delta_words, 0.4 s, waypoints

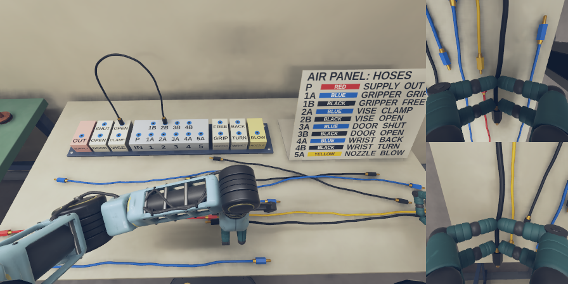R 555 569 158, -1 100 1, -1 -1 100, 0, tips 19 -7 108, 19 8 108, -19 9 109, -19 -9 109. L 46 568 148, 1 100 1, 3 1 -100, 0, tips 19 7 108, 19 -7 108, -19 -9 109, -19 9 109. Base. Head 0 54. Camera 643, 0 81 58, 100 0 0

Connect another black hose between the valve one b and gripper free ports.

R left 23 up 8 away 29 tipaway 12 cw 8 tipleft 9t500508495i500489491m500487490r500513490 L left 14 up 4 away 29 tipaway 7 ccw 7 tipright 10t500493495i500511492m500512491r500488491
